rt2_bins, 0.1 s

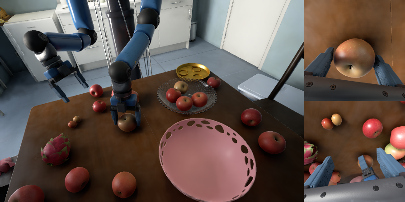R 414 -297 153, 30 30 -90, -71 71 0, 94. L 543 -121 39, 15 -7 -99, 41 91 0, 88. Base. Camera 1023 -126 544, -74 18 -65, 29 95 -6

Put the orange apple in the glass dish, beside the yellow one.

0 128 128 128 128 128 128 0 128 128 128 128 127 128 21 128 128 128
